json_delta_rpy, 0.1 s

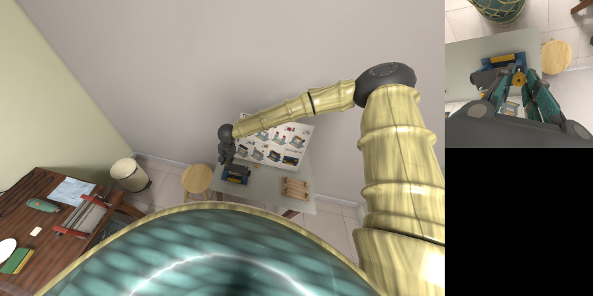R 568 103 164, 0 -1 -100, 45 89 -1, 24. Camera 124 18 864, 60 15 -78, 24 -97 0

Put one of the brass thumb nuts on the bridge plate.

{"arm": {"position": {"x": -1.0, "y": -0.3, "z": -6.0}, "grip": 0.17}}
